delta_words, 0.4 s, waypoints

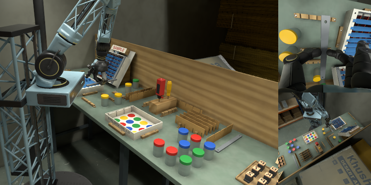R -251 547 1536, -11 99 13, -67 -17 72, 13, tips 0 -21 158, 30 108 170, 0 15 160, -30 94 176. Base. Camera 672, 2 37 93, 100 -6 0

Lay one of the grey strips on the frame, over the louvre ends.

R left 113 up 1 away 90 cw 1 close 13t500512494i500500499m500480488r500500500 B500500500
